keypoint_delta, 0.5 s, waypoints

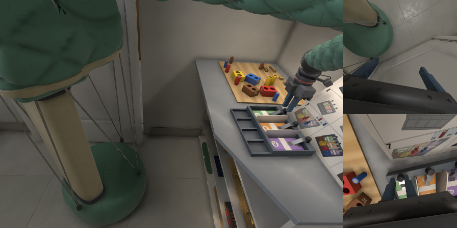R 528 460 619, 0 100 0, 5 0 -100, 24. L -624 650 909, 0 100 0, -77 0 63, 110. Base. Camera 1306, 5 65 75, 100 -7 0

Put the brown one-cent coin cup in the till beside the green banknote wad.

R476483546522500534477501468 L500500500 B500500500
